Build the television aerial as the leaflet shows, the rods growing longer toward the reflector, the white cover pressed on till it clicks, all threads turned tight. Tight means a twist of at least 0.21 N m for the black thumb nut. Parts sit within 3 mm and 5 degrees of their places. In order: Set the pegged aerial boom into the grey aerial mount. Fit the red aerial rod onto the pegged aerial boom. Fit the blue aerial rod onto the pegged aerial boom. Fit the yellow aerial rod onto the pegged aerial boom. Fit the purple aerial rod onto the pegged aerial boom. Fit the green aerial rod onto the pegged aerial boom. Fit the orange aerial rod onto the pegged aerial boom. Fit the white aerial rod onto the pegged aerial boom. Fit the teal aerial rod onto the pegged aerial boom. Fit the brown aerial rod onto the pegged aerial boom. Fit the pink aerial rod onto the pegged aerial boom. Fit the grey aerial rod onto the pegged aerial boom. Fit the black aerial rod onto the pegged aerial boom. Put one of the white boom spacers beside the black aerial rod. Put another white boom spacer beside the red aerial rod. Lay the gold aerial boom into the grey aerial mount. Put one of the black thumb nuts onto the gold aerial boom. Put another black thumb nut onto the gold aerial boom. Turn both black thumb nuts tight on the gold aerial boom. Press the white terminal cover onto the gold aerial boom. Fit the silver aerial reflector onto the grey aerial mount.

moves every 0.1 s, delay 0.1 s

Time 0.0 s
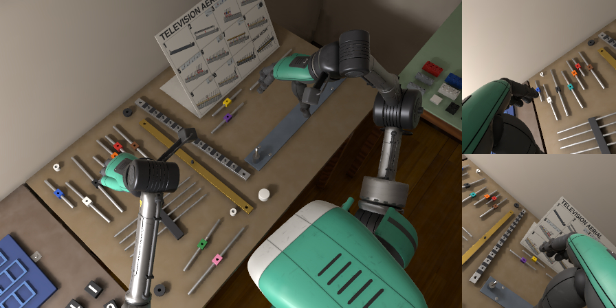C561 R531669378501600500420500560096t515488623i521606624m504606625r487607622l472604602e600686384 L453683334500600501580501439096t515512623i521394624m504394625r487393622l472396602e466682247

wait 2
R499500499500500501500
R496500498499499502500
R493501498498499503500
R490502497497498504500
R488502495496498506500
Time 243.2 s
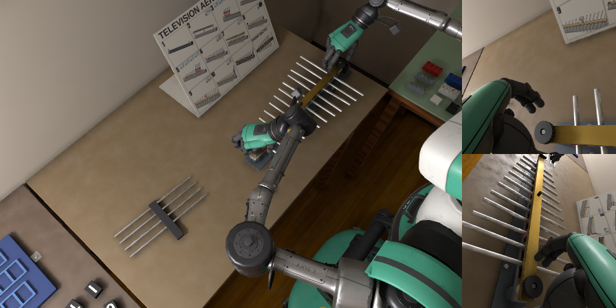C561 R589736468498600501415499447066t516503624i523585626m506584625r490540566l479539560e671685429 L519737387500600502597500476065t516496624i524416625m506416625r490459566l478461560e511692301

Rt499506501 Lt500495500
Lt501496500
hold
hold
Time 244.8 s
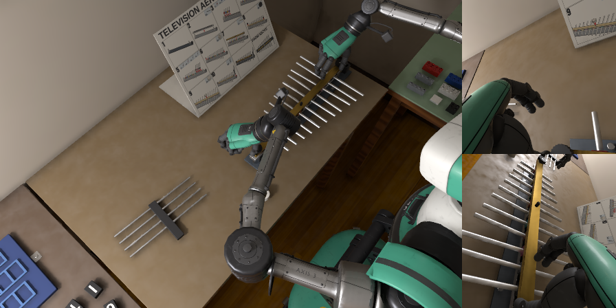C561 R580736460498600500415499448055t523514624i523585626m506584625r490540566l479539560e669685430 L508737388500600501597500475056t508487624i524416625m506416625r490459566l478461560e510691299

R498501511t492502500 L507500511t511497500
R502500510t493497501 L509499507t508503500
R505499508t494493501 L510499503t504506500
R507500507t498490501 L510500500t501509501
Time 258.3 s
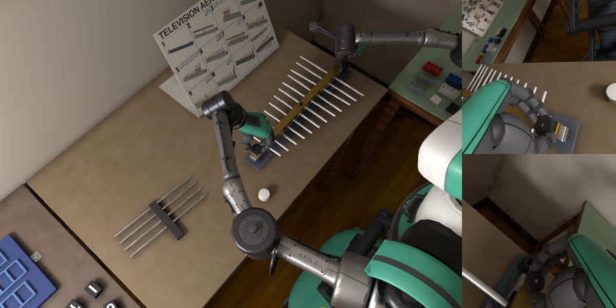C561 R590737468499600500556501583020t508528623i524563625m507564625r490543556l478542551e660684431 L519737388500600502400500492020t521470624i523434625m505438625r490457556l478458551e515692310

R499499500500529500500e475496501 L501499498499524501500
R500499499500523500500 L501499497500519501500t486474490i499514496
R500499497499512500500t506524491i498490497 L500499497500511500500
Rt492517494i499493498m500487495 L500499497
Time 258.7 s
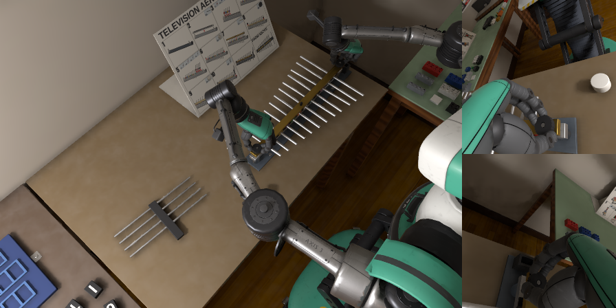C561 R589737469498600501585501553012t526535622i523559624m505564625r490543556l478542551e650683432 L520737388501600501403500524020t522471624i523434625m505438625r490457556l478458551e520690318

hold
R499498493t490506499i499493498m500487496 Lt512478493i499515496m500510496
Rt493506499i499493498
Rt493499501i500498499m500492497r500499502l500499501e501495500 Li498514496
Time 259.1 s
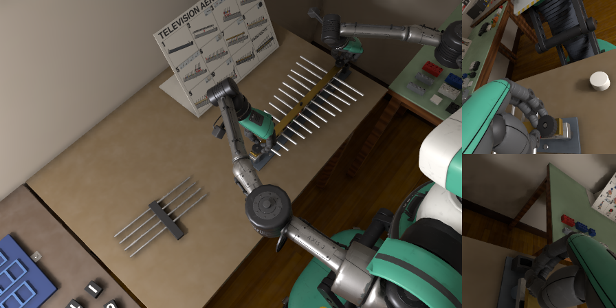C561 R590737470498600500587502550000t528547618i523557623m506562624r490543556l478542551e650684432 L521738389501600501404501528005t502459620i523436625m506442623r490457556l478458551e521690320

Rt492485504i500508501m500503499r500499504l501498506 Lt514483494i497515495m499509496
Rt491475506i501514502m500510501r501497507l501498505 Li497515495
R498498493500499500500t490472506i501514502m500511501r500498507 Lt514482493i498516495
Rt487468506m500509501r500499505l500500502
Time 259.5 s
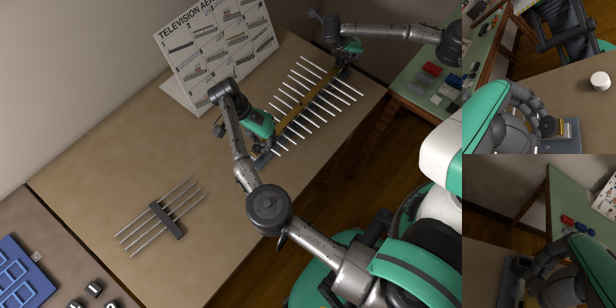C561 R590737470498600501587501549004t529545619i523563624m506565624r490541560l479540555e650682432 L521737389501600501404501529003t503459620i524437625m506445623r490457556l478458551e521690320

Rt484466505m500503500l500500502
Rt482464505r500500502 Lt511488496m500508496
Rt480461504l500500502
Rt478459503 Li497515495m499509496
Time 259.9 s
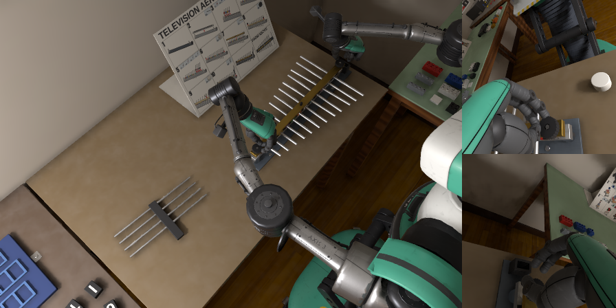C561 R591736471498600501588501548019t528538620i524572625m506573625r490540565l478539558e650682432 L521737389501600501404501529000t506452618i525439625m506445623r490457556l478458551e521690320

Rt476459502 Lt511488495m498510495
Rt474458500l501500501 L494501494499499501500
Rt484488498 Lt511487495i496516494m499512494
Rt505516501
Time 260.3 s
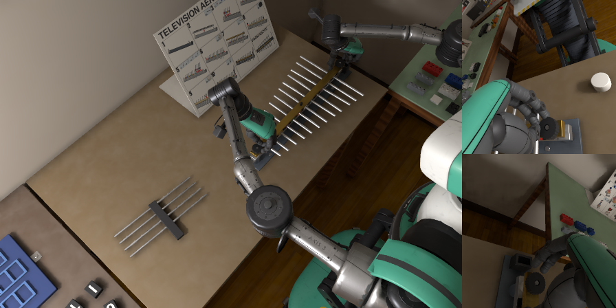C561 R590737469498600500587502549051t511506624i524572626m506573625r490540566l478539559e649682432 L521737388501600502404501529000t505452618i525439626m505444625r490457556l478458551e521690320

Rt511521503
Rt511518501 L493501495
Lm501512494
hold
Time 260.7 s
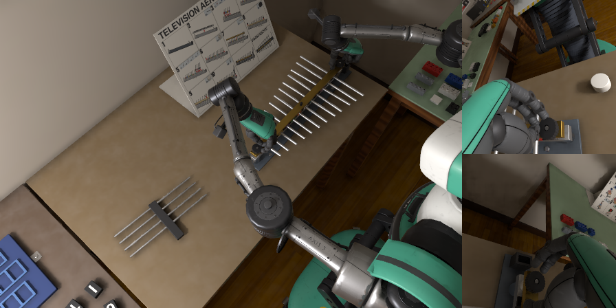C561 R590737468498600500586502550042t511515625i524572626m506573625r490540566l479539560e650682432 L521737388501600501404501529000t505452618i523439626m504444625r490457556l478458551e521690320

R499499499500498500500
R499499498500488500500e509493500
R499500498500475500500
R499499498500464500500
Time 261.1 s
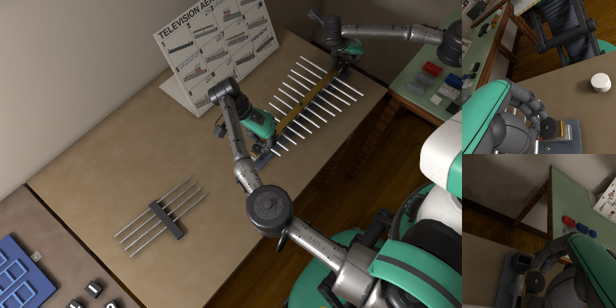C561 R590737468498600500583502555036t515521624i524572626m506573625r490540566l479539560e651681432 L521737388501600501404501529000t505451618i523439626m507444625r490457556l478458551e521690320

R500499498500458500500
R499499498500456500500
R499499498501455500500
R499499499501455500500
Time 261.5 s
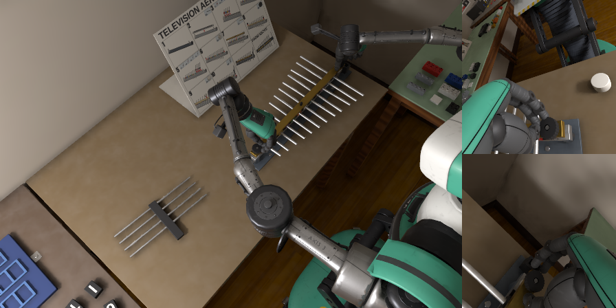C561 R590737468498600499542501591036t515521624i524572626m506573625r490540566l479539560e664681431 L521737388501600501404501529000t505451618i523439626m507444625r490457556l478458551e521690320

R500499499501456500500
R500499499500460500500
R499499499500467501500
R498498499500480501500
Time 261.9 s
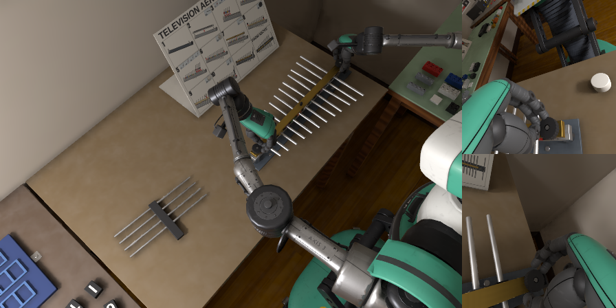C561 R590737468499600500489500599036t515521624i524572626m506573625r490540566l479539560e679682427 L521737388501600501404501529000t505451618i523439626m507444625r490457556l478458551e521690320

hold
hold
hold
hold
R499500499500500500500
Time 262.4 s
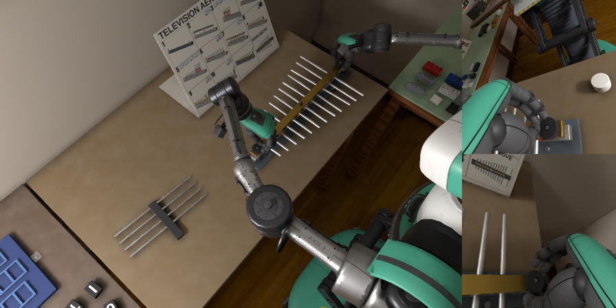C561 R590737468499600500465499594036t515521624i524572626m506573625r490540566l479539560e683682425 L521737388501600501404501529000t505451618i523439626m507444625r490457556l478458551e521690320

R498500498
hold
hold
hold
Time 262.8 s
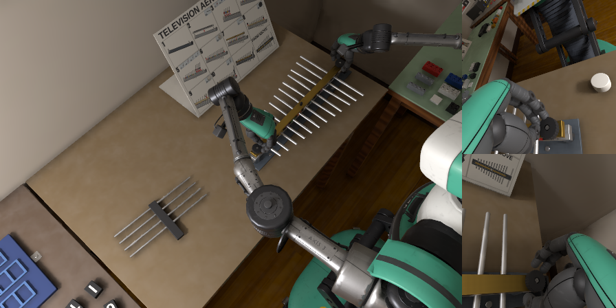C561 R590737468498600500465499594036t515521624i524572626m506573625r490540566l479539560e683682425 L521737388501600501404501529000t505451618i523439626m507444625r490457556l478458551e521690320

Rt500503500i500494500m500495500
hold
Rt500503500i500494500m500495500
Rt500504500i500494500m500495500
Rt500504500i500494500m500495500
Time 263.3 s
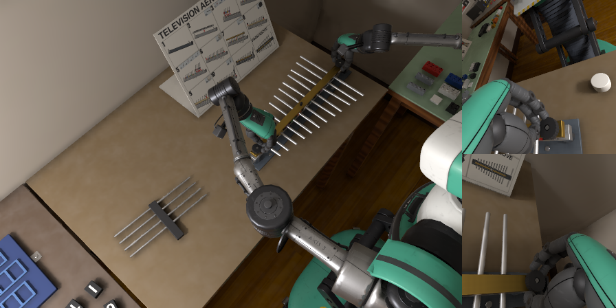C561 R590737468498600500465499594027t515524624i524566626m506567625r490540566l479539560e683682425 L521737388501600501404501529000t505451618i523439626m507444625r490457556l478458551e521690320

Rt500504500i499499500m500499500
R499499498t500505499i499496498m500496498
Rt501517495i498490496m500491496r500501498l500500498
Rt503527490i498483494m500485493r500500497
Rt503531488i497482494m499482492l500500497
R499499498500505500500r500500497
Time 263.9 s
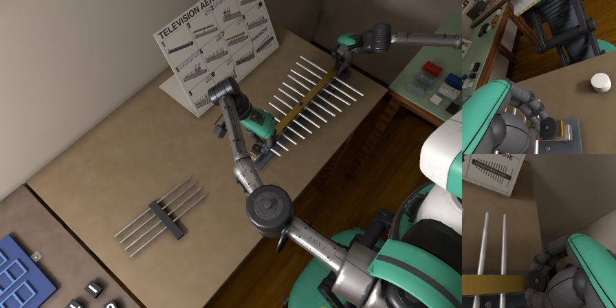C561 R590737468498600500465499594022t515528624i525563625m507566626r490540564l479539558e683682425 L521737388501600501404501529000t505451618i523439626m507444625r490457556l478458551e521690320

R499499498500515500500r500500497l501501498
R499499498500522500500t505530488r500500497l501501498
R500499499500525499500m499480491r500500497l501501498e481496508
R500499499499526499500
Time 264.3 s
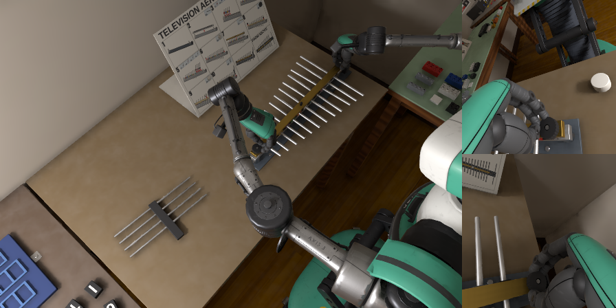C561 R589737468498600501485499599021t510528624i524561625m506568626r490540561l479540555e679682426 L521737388501600501404501529000t505451618i523439626m507444625r490457556l478458551e521690320

R501499499499527499500t511530488i497486495m499478490r500501497l500500498
R502499499499527499500
R502499498499526499500m499477489r500501498l500500498
R503499498499527499500
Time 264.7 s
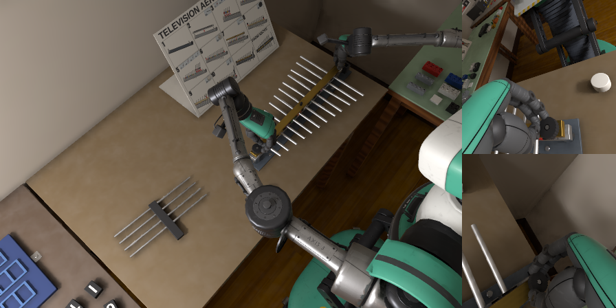C561 R588737468498600500519500598021t510529623i524560625m506569627r490541558l479541553e671681429 L521737388501600501404501529000t505451618i523439626m507444625r490457556l478458551e521690320

R502499498500527499500
R501499498500526499500t513529488i497484494m500479490r499501499l500501499e476497504
R501499498499526499500
R501499498499527499500t517529489
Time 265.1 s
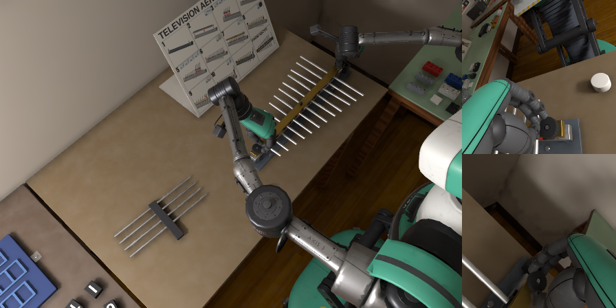C561 R589737468498600501551500586019t507530623i525561625m506568626r490542557l479541551e662681431 L521737388501600501404501529000t505451618i523439626m507444625r490457556l478458551e521690320

R501499498499527499500t518529488r500501499
R502499497499527499500
R502499495499526499500t505527489i496487495m499475489r500501499e482500500
R502499493499521499500t494519492m499479492e485497500 Li498517494
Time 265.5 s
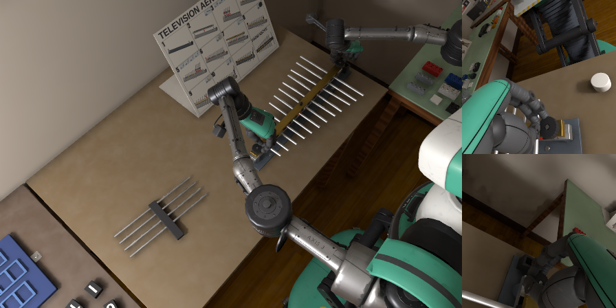C561 R589737470498600501578501562000t526545618i524554623m506566625r490542556l478542551e653682432 L521737389501600501404501529000t506450618i523438626m507443625r490457556l478458551e521690320

Rt493511496m499482493
R498498490499504500500 Lm498513493
Lt511488495
hold
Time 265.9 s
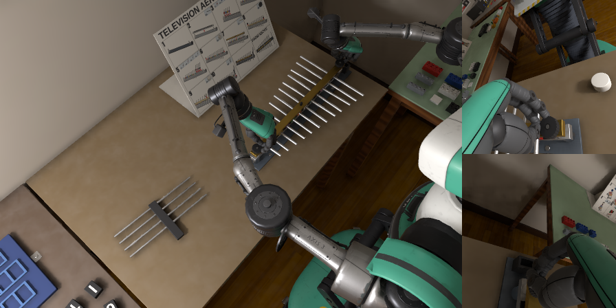C561 R590737470498600501587501550000t527549618i522554624m507564626r490543556l478542551e649681432 L521737389501600501404501529000t506450618i525438626m506443625r490457556l478458551e521690320

Rt495507497
Rt494499501i500496498m499488495r500499502l500499501
R498498491t492484505i501508500m499499498r500498507l500499503
Rt490474506i501515501m499507499r500498506l501498507
Rt490472507m499508499
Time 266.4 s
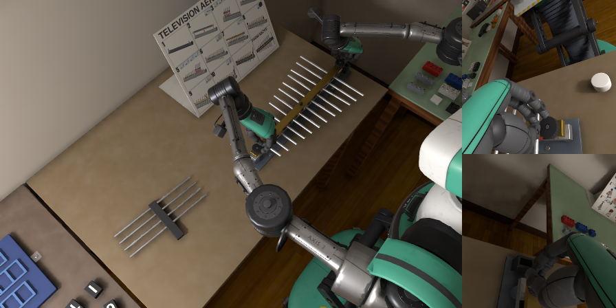C561 R590737470498600501587501550000t528548617i523559624m507565625r490541560l478541553e649681432 L521737389501600501404501529000t506451618i525438626m505444625r490457556l478458551e521690320

Rt488469507i500510501m499508500r500500502 Li496517494
Rt485468506m500503501r500500502l500500502
Rt485482501r500500502l500500502
Rt495500500r500500502
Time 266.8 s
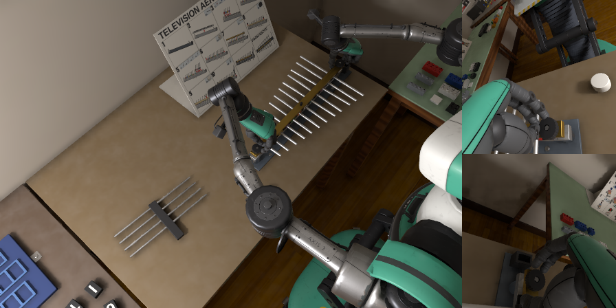C561 R589737468498600500587502550042t516515625i523572625m506573625r490540564l479539558e649681432 L521737388501600501404501529000t505451618i524439626m505444625r490457556l478458551e521690320

Rt500508500r500500502
Rt504508500
Rt503505500
hold
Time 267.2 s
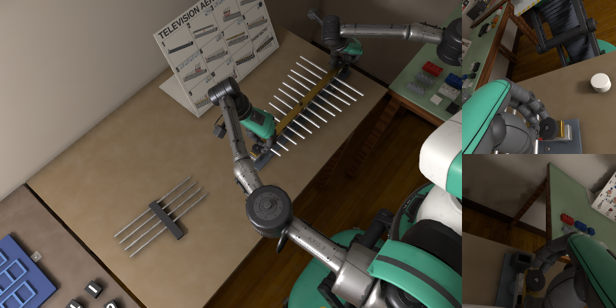C561 R589737468498600500587502550037t514520625i523572625m507573626r490540566l479539560e649681432 L521737388501600501404501529000t505451618i523439626m505444625r490457556l478458551e521690320

hold
R499499498500498500500
R499499498500487500500
R499499498500475500500
R499499499501465500500
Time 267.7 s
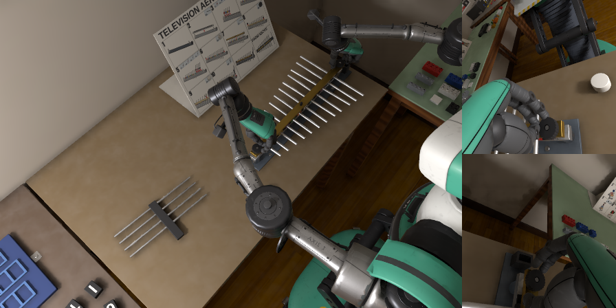C561 R589737468498600500583502556036t515521625i523572625m507573626r490540566l479539560e651681432 L521737388501600501404501529000t505451618i524439626m505444625r490457556l478458551e521690320

R500500499501459500500
R500500498500455500500e538498495
R499499498500455500500
R499499498500455500500t499500500
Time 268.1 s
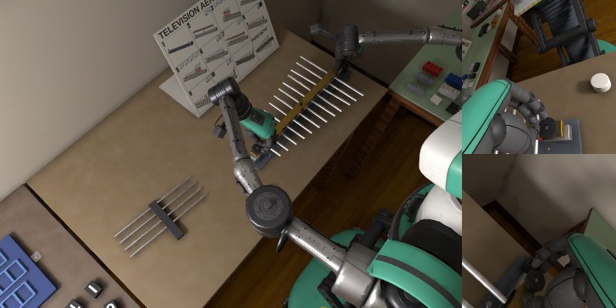C561 R589737468498600500549501587036t516522625i523572625m507573626r490540566l479539560e664680431 L521737388501600501404501529000t505451618i523439626m505444625r490457556l478458551e521690320

R499499499501456500500
R500499499501460501500
R499499499500467501500
R499499499500480501500
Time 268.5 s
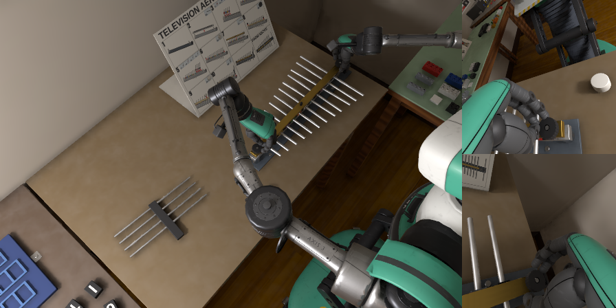C561 R590737468499600500483499599036t515522625i523572625m507573626r490540566l479539560e679681427 L521737388501600501404501529000t505451618i523439626m505444625r490457556l478458551e521690320

R499499499500492500500 Lm501513493
hold
hold
hold
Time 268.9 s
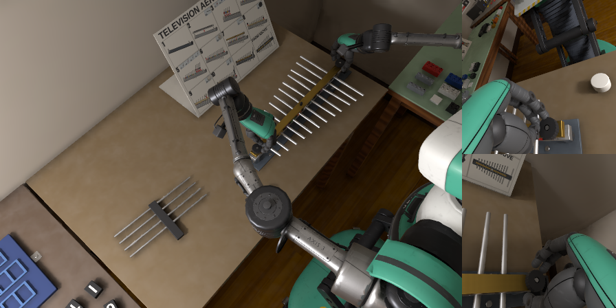C561 R590737468499600500465499594036t515522625i523572625m507573626r490540566l479539560e683682425 L521737388501600501404501529000t505451618i523439626m506444625r490457556l478458551e521690320

Rt500506500i500496500m500494500
hold
Ri500495500m500494499
Rt500505500i500495500m500494499
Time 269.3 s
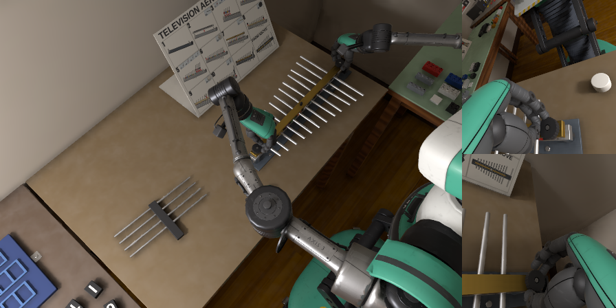C561 R590737468499600500466499594027t515526625i523569625m507568626r490540566l479539560e683682425 L521737388501600501404501529000t505451618i524439626m508444625r490457556l478458551e521690320

Rt500500499m500499500
Ri500498500
Rt501513497i499495499m499494498r500500499l500500499
Rt502525492i499490497m499488495r500500497l500500497
Rt502526492i499489497m499487495l501500497
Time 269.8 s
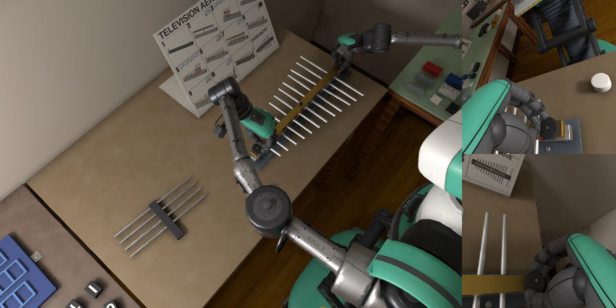C561 R590737468499600500466499594023t515528624i523565625m506567626r490540565l479539559e683682425 L521737388501600501404501529000t505451618i524439626m508444625r490457556l478458551e521690320

Rt503526491i499489496m499486494r500500497
R499499499500505500500t504528490i498488496m499484493r500500497l501501498
R499500499500515500500t504531487i498487495m499482492l501500498e491496504
R499499499500522500500m500485493r500500497l500500498
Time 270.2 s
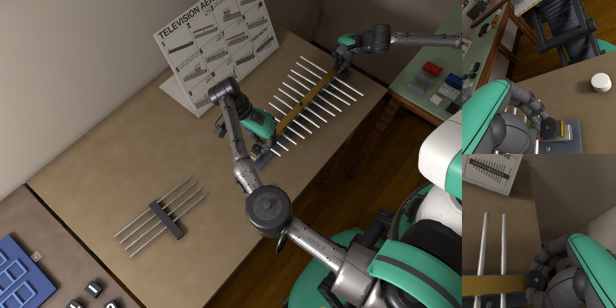C561 R590737468499600500467499594021t514529624i524564625m506565625r490540562l479540556e682682425 L521737388501600501404501529000t505451618i524439626m508444625r490457556l478458551e521690320

R499499499500525500500l500500498
R499499499500525499500t508531488r500501497l500500498
R499499499500525499500 Lt512487495
R500499499500526499500t513530488m498482493r500501498l500501498e477496507
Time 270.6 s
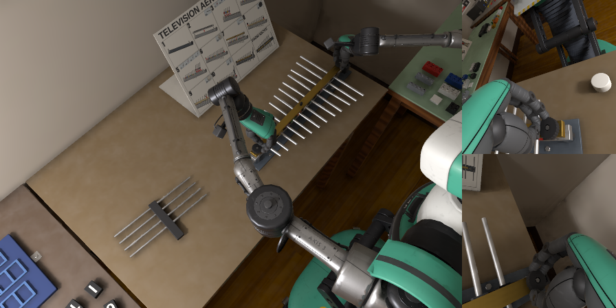C561 R589737468498600500503500600020t508530623i525563624m507567625r490541558l479540553e675681428 L521737388501600501404501529000t505451618i524439626m508444625r490457556l478458551e521690320

R500499499500526500500
R500499499500526500500t514531488r500501499
R499499499500525499500
R499499499500525499500t516531488i496487496r499501499l500501499
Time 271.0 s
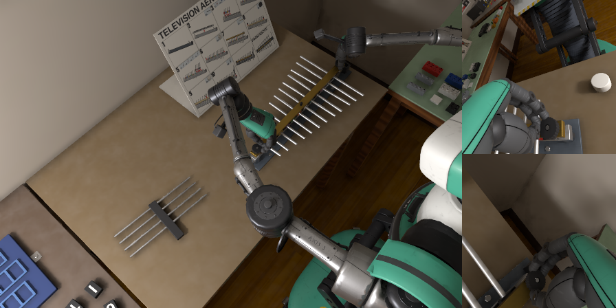C561 R589737468498600500537501593019t508530623i525563624m506566625r490542557l478541552e667680430 L521737389501600501404501529000t505451619i524439626m508444625r490457556l478458551e521690320

R499499499499526499500
R500499498499526500500t520530487m499483492r499501499e476500503
R498499499500525500500
R497499500500525500500t520530487i497484494m499487494 Li498517494m498514493
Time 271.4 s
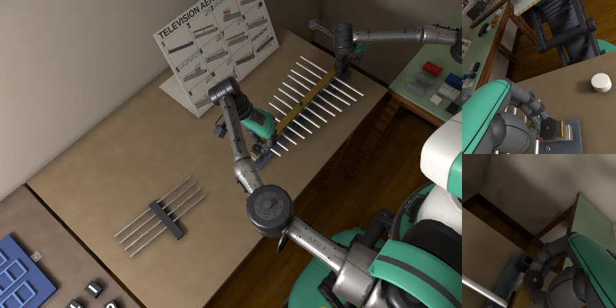C561 R590737468498600500567501575017t507531623i524564625m506563624r490543556l478542551e658680432 L521737388501600501404501529000t505451619i523439626m508444625r490457556l478458551e521690320

R496499500500526500500
R495498502501520500500t521529487i497483493m500492497
R495498502501511500500 Lt512486495
Rt523529487i496482493
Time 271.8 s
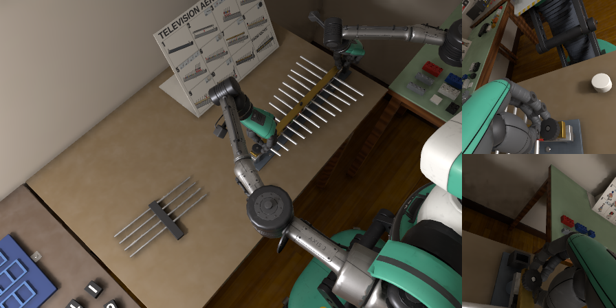C561 R591737467499600500585501553013t506533622i525564625m505559623r489543556l478542551e651681432 L522737388501600502404500529000t506451619i525440626m508444626r490457556l478458551e521690320

hold
Lt512485494i496517494m497514493
Lt512486494
Lt510495498i497510496m498507495r500501502l500501501
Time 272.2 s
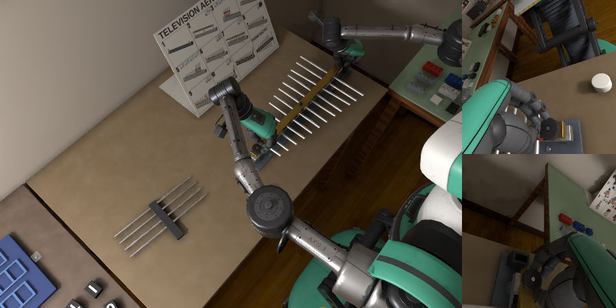C561 R591737467499600500586501550013t506534622i524564625m506559623r489543556l478542551e650682432 L522737388501600502404500529000t505451619i525440626m508444626r490457556l478458551e521690320

Lt506513503i499497499m500494499r500502505l501502505
Lt504526505i500488500m501485500r500504507l501503506
Lt505529505i500489499m500486500r500502507l501502507
Lt507532506i499490499m500490500r500501505
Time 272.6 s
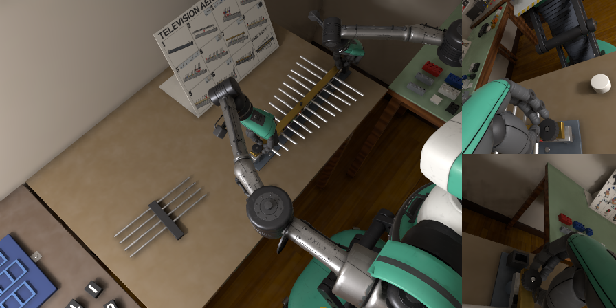C561 R591737467499600500586501550013t507534622i524565625m506559623r489543556l478542551e650682432 L522737388501600501404501529001t504453618i525437626m506438625r490459560l479460555e521690320

Rt523528487i496480492 Lt511528504i499496499l500500502
Lt515520502r500500502l500500501
Rt509524490i499484495m500494497 Lt507501501
Lt501492500
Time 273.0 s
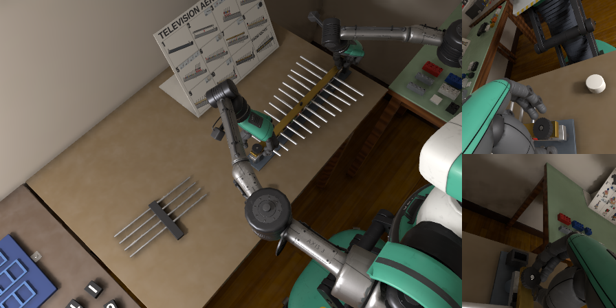C561 R590737466500600500587500550011t509536622i521566625m506557623r489543556l478542551e650682432 L520737387500600501404500528045t515488624i524427625m506428625r490460565l479461559e521690319

Lt497490500
hold
Rt512526489i498481494m500490496
hold
hold
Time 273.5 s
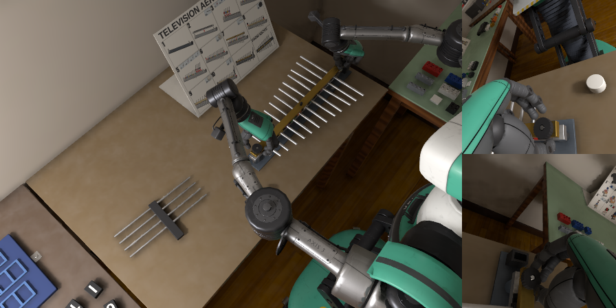C561 R591737466500600500587500549009t506537622i523566625m506556623r489543556l478542551e649682432 L520737387500600501404500528037t516479624i524427625m506428625r490460566l479461559e521690319

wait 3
L499501501500498500500
L499501501500488500500
L498501500500475500500e483504475
L498501500500464500500
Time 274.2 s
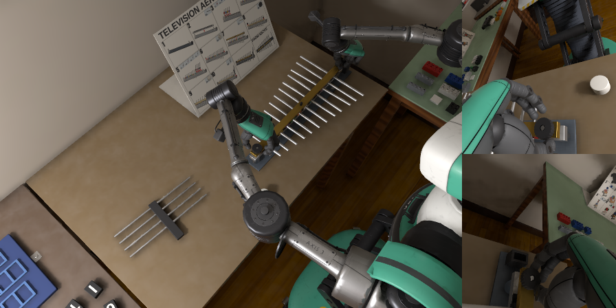C561 R591737466500600500587500549009t506537622i523565625m506556623r489543556l478542551e650682432 L520737387500600501402500522037t516479624i524427625m506428625r490460566l479461559e520691318

L499501500500458499500
L499501501500455499500
L499501501500455499500e483503453
L499500501501455500500
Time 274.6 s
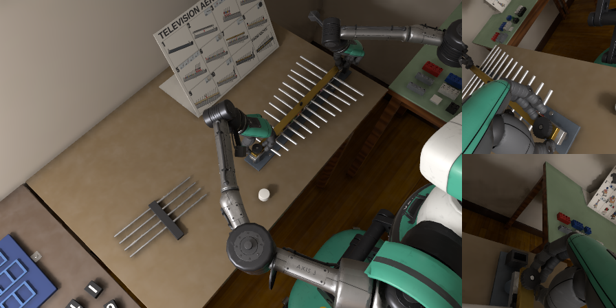C561 R591737466500600500587500549008t506537621i523566625m506556623r489543556l478542551e650682432 L520737387499600500408500461037t516479624i524427625m506428625r490460566l479461559e511694302

L499500500501455500500
L499500500501459499500
L500501501501466499500
L500501502501480499500
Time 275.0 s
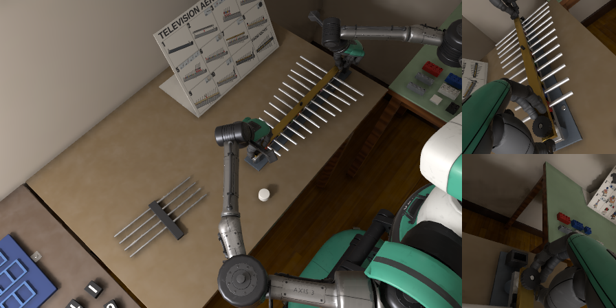C561 R591737466500600500587500549008t506537621i523566625m506556623r489543556l478542551e650682432 L520737386500600501446500416037t516479624i524427625m506428625r490460566l479461559e507693286

hold
L498501501500499500500
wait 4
L498501502
L498502503
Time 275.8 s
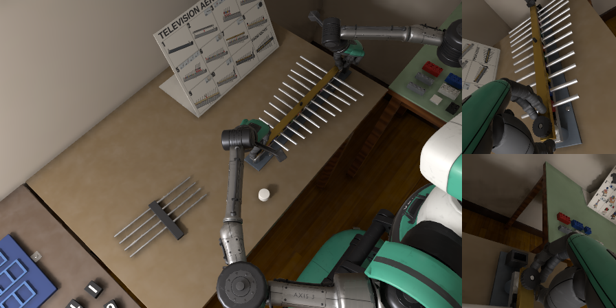C561 R591737466500600500587500549008t506537621i523566625m506556623r489543556l478542551e649682432 L520737387500600501456501410037t516479624i524427625m506428625r490460566l479461559e506693282

hold
hold
hold
Lt499496500i500504500m500505500
hold
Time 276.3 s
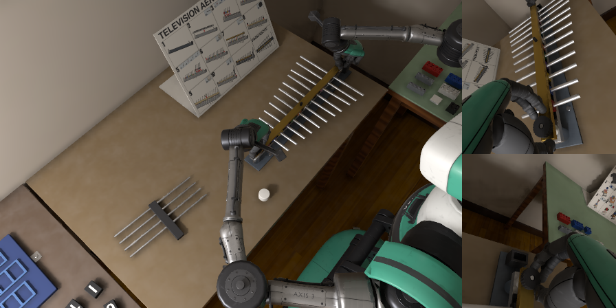C561 R591737466500600500587500549008t506537621i523566625m506556623r489543556l478542551e649682432 L520737387500600501456501410037t516479624i524427625m506428625r490460566l479461559e507693283

L499501500t500496500i500504500m500505500
Lt500496500i500504500m500505500
Lt500496500i500504500m500501500
L499501501499501500500t500496500i500504500
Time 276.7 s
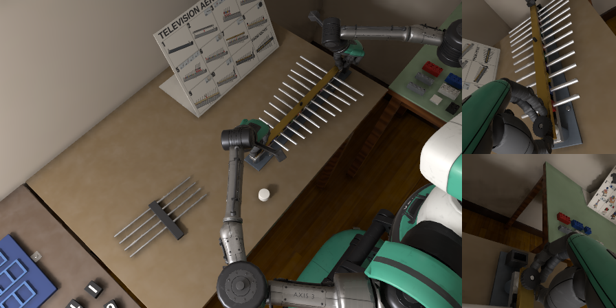C561 R591737466500600500587500549008t506537621i523566625m506556623r489543556l478542551e649682432 L520737387500600502456501410026t515474624i524433625m506433626r490460566l479461559e507693283

L499501501499508500500t500495500i500504500e500497505
L499501501500515500500t501494498i499502499m500505498
L499501501500519499500t502482494i498508497m500511496r500500497l500499498
L499501501500520499500t501478492i498511496m500513495l501500497
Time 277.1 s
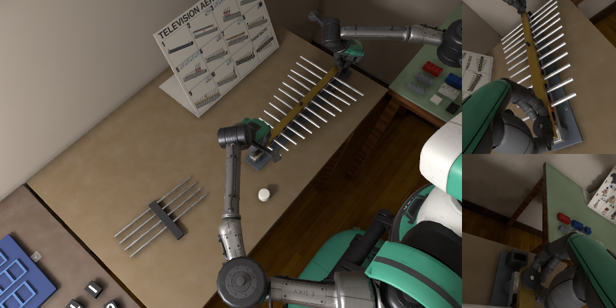C561 R591737466500600500587500549008t506537621i523566625m506556623r489543556l478542551e649682432 L520737387499600501447501415024t516472625i524434626m506433626r490460566l479461559e507692284

L499500501500520500500r500500497l501500497
L499500501500520500500t498478493i499511497m500512496r500500497l501499497
L500500501500520500500t497476491i499513496m500513495r500500497l500500498
L500500501499520500500t496473489i498514496m500514494r500500497l500500498
